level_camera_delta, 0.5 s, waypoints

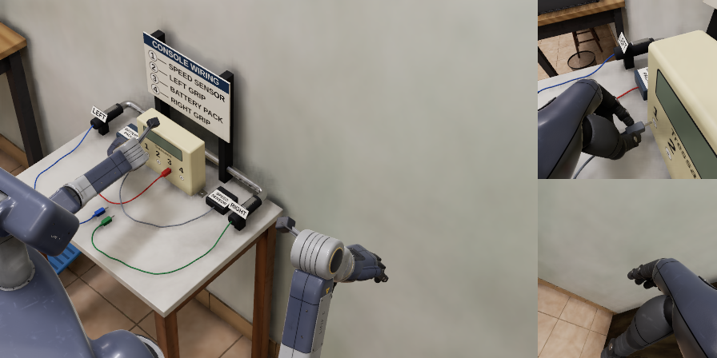R 190 1237 902, 0 100 0, 73 0 68, 96, tips 15 -12 123, 21 106 124, 4 106 125, -13 107 122, -28 104 102. L -295 1597 1572, 31 88 37, 78 -1 -63, 2, tips 17 -35 125, 16 -59 125, 7 -44 65, -10 -42 57, -21 -41 52. Base. Camera 1662, 3 73 69, 100 -4 0

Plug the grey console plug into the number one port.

R500500500 L502500504496506504498t501494498i501506498m500500500r500500500l500501500 B500500500
